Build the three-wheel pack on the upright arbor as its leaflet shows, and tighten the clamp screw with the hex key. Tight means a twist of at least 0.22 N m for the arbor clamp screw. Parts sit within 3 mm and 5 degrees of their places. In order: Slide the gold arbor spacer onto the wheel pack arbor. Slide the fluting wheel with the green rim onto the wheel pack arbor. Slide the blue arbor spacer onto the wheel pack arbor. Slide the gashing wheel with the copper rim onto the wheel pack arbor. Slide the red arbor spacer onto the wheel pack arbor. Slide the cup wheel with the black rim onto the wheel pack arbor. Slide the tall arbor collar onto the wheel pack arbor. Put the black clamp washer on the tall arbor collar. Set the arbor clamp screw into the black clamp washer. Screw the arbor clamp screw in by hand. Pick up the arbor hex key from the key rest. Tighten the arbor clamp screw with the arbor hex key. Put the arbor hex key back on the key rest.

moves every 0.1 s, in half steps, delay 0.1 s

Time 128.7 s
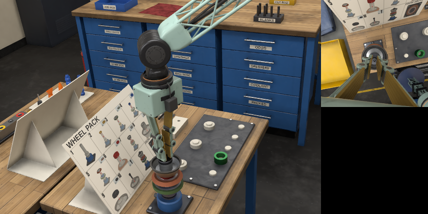C531 R487696506500600500579500561014e593561518

R500500500500584500500
R500500500500586500500
R500500500500584500500
R500500500500586500500
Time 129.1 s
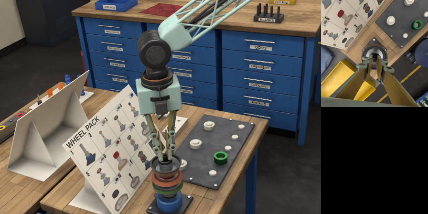C531 R487696506500600500600500504014e593561518

R500500500500584500500
R500500500500584500500
R500500500500584500500
R500500500500586500500
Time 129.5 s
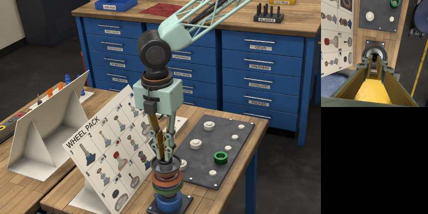C531 R487696506500600500584500445014e593561518

R500500500500584500500
R500500500500584500500
R500500500500584500500
R500500500500586500500
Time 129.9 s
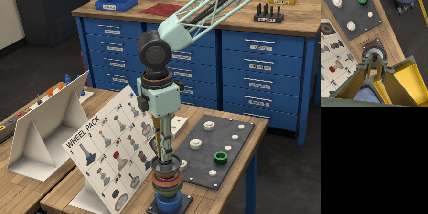C531 R487696506500600500537500407014e593561518

R500500500500586500500
R500500500500586500500
R500500500500584500500
R500500500500584500500
